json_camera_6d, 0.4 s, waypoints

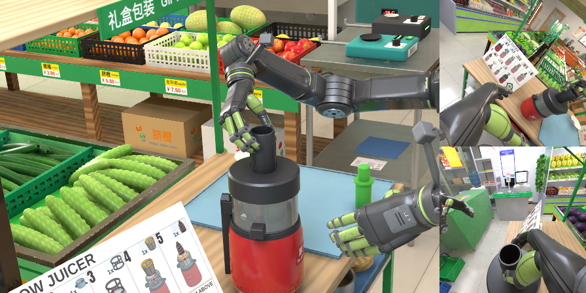R 86 -12 1425, 53 84 -10, -66 33 -68, 43, tips 15 17 125, 23 75 126, 5 76 126, -10 43 56, -22 42 51. L 236 105 1126, -5 6 100, 89 -44 7, 96, tips 15 12 123, 21 -106 124, 4 -106 125, -13 -107 122, -28 -104 102. Base. Camera 905, -6 -92 -40
{"right": {"position": [0.086, -0.012, 1.425], "rotation": [0.532, -0.429, -0.730, -0.657, 0.335, -0.676], "gripper": 0.043, "thumb": [0.015, 0.017, 0.125], "index": [0.023, 0.075, 0.126], "middle": [0.005, 0.076, 0.126], "ring": [-0.010, 0.043, 0.056], "little": [-0.022, 0.042, 0.051]}, "left": {"position": [0.236, 0.105, 1.126], "rotation": [-0.447, -0.894, 0.031, 0.893, -0.444, 0.071], "gripper": 0.096, "thumb": [0.015, 0.012, 0.123], "index": [0.021, -0.106, 0.124], "middle": [0.004, -0.106, 0.125], "ring": [-0.013, -0.107, 0.122], "little": [-0.028, -0.104, 0.102]}, "base": [0.000, 0.000, 0.000]}

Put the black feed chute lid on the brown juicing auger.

{"right": {"position": [0.086, -0.012, 1.427], "rotation": [0.256, -0.331, -0.908, -0.918, 0.210, -0.335], "gripper": 0.028, "thumb": [0.020, 0.062, 0.107], "index": [0.021, 0.050, 0.119], "middle": [0.005, 0.051, 0.116], "ring": [-0.010, 0.043, 0.056], "little": [-0.021, 0.041, 0.052]}, "left": {"position": [0.236, 0.105, 1.126], "rotation": [-0.448, -0.893, 0.032, 0.892, -0.446, 0.071], "gripper": 0.096, "thumb": [0.015, 0.012, 0.123], "index": [0.021, -0.106, 0.124], "middle": [0.004, -0.106, 0.125], "ring": [-0.013, -0.107, 0.122], "little": [-0.028, -0.104, 0.102]}, "base": [0.000, 0.000, 0.000]}
